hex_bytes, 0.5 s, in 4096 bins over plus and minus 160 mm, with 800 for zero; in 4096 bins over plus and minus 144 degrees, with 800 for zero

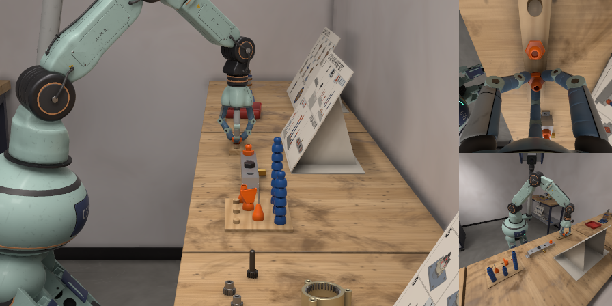R 21 510 2138, -1 100 0, 86 1 -51, 23, tips 0 -18 145, 18 9 145, -18 10 145. Base. Camera 1410, 0 25 97, 100 0 0

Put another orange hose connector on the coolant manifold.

64794C5E680280262EF078007F48067F9811802800800800800800800
